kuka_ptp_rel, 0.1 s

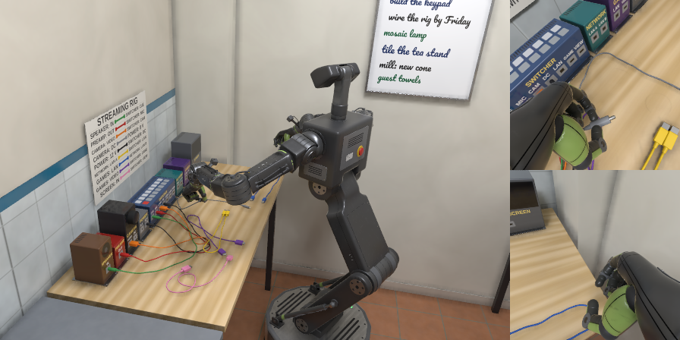R joints 55 68 -67 126 42 -58 93, 469 -207 957, 13 45 -88, 95 -31 -2, 11, tips 17 29 106, 17 65 108, 6 44 74, -10 41 66, -21 39 59. L joints 18 77 -31 104 79 -51 26, 432 372 882, -17 -30 -94, -98 -1 18, 1, tips 19 -34 106, 20 -55 108, 7 -45 62, -10 -43 55, -22 -42 51. Torso joints 443. Base. Camera -832 1526 1826, 58 -70 -42, -76 -65 4

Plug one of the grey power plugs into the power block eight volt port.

R: GRIP(11.3)
L: PTP_REL {A1 -1.21, A2 1.36, A3 0.06, A4 0.58, A5 -1.71, A6 1.12, A7 5.21}
L: GRIP(0.0)
